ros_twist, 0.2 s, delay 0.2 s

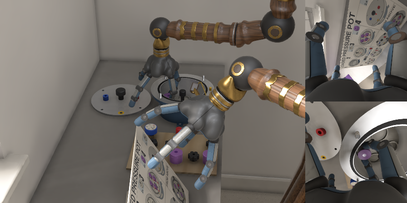R 421 -498 65, -1 0 -100, -39 92 0, 163, tips 0 -142 158, 41 0 179, 0 41 180, -141 0 160. L 556 149 291, 64 -9 -76, -54 -76 -36, 195, tips 0 110 179, 110 0 179, 0 -110 179, -110 0 179. Base. Camera 812 1158 1078, -18 -83 -52, -98 22 -2

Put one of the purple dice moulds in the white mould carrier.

right_twist: {linear: {x: 0.000, y: 0.004, z: -0.021}, angular: {x: 0.00, y: 0.00, z: 0.00}}
right_gripper: {position: 0.148}
right_thumb: {thumb_x: 0.000, thumb_y: 0.000, thumb_z: 0.000}
right_index: {index_x: 0.000, index_y: 0.000, index_z: 0.000}
right_middle: {middle_x: 0.000, middle_y: 0.000, middle_z: 0.000}
right_ring: {ring_x: 0.000, ring_y: 0.000, ring_z: 0.000}
left_twist: {linear: {x: 0.000, y: 0.000, z: 0.000}, angular: {x: 0.00, y: 0.00, z: 0.00}}
left_gripper: {position: 0.195}
left_thumb: {thumb_x: 0.000, thumb_y: 0.000, thumb_z: 0.000}
left_index: {index_x: 0.000, index_y: 0.000, index_z: 0.000}
left_middle: {middle_x: 0.000, middle_y: 0.000, middle_z: 0.000}
left_ring: {ring_x: 0.000, ring_y: 0.000, ring_z: 0.000}
cmd_vel: {linear: {x: 0.000, y: 0.000}, angular: {z: 0.00}}
